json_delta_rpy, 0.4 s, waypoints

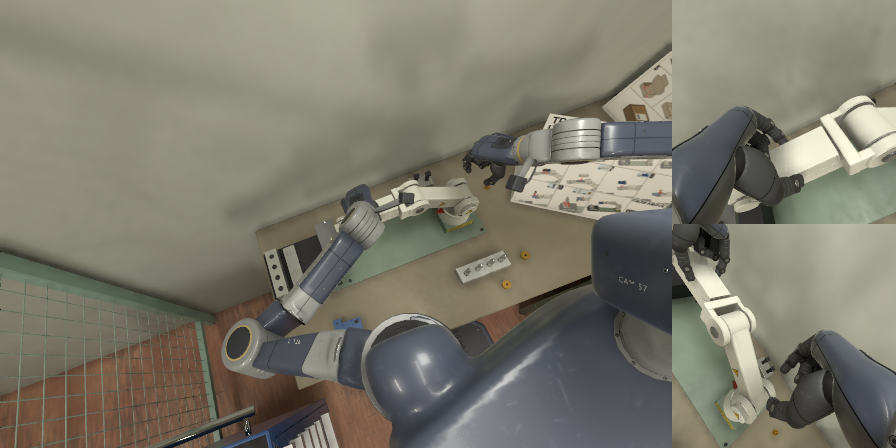R 402 -129 363, 0 0 -100, 91 42 0, 21, tips 15 22 124, 15 72 126, 7 43 74, -10 40 66, -22 39 60. L 450 120 289, 1 -25 -97, -100 -1 -1, 24, tips 18 -20 124, 18 -72 126, 7 -45 63, -10 -43 56, -22 -42 50. Base. Camera 98 245 1065, 41 -3 -91, -34 -93 -13

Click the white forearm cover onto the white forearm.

{"right": {"position": {"x": 0.1, "y": 0.1, "z": 0.0}, "thumb": {"thumb_x": -0.1, "thumb_y": 0.1, "thumb_z": 0.0}, "index": {"index_x": -0.1, "index_y": -0.4, "index_z": 0.0}, "middle": {"middle_x": -0.1, "middle_y": 0.2, "middle_z": -0.7}, "ring": {"ring_x": 0.0, "ring_y": 0.1, "ring_z": -0.2}, "little": {"little_x": 0.2, "little_y": 0.0, "little_z": 0.0}}, "left": {"position": {"x": -0.5, "y": -0.1, "z": -11.0}, "rotation": {"roll": 0.0, "pitch": 0.1, "yaw": 0.0}, "grip": 0.09, "thumb": {"thumb_x": 3.4, "thumb_y": -35.9, "thumb_z": -12.9}, "index": {"index_x": 2.3, "index_y": 34.5, "index_z": -13.5}, "middle": {"middle_x": 0.0, "middle_y": -0.1, "middle_z": 0.0}, "ring": {"ring_x": -0.1, "ring_y": -0.2, "ring_z": -0.3}, "little": {"little_x": 0.5, "little_y": 0.3, "little_z": 0.5}}}
